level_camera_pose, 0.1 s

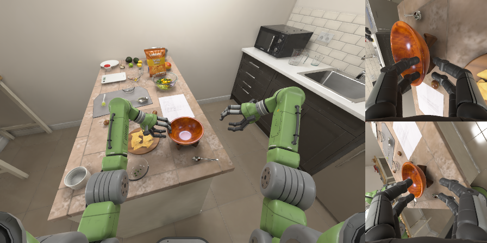R 217 470 475, -67 71 25, 66 71 -25, 53, tips 18 -35 147, 18 35 146, -18 34 147, -18 -35 146. L -85 544 473, 69 72 10, -71 70 -10, 26, tips 19 21 146, 18 -21 146, -18 -21 146, -18 20 146. Base. Head 0 45. Camera 647, 0 71 71, 100 0 0
R554618369433571525566571475053t500500500i500500500m500500500r500500500 L479636368569572510429570490026t500500500i500500500m500500500r500500500 B500500500 E500500

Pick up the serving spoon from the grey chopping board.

R554618369434571525566571475054 L475629368569572510429570490027t500501501i500499501m500499501r500502501
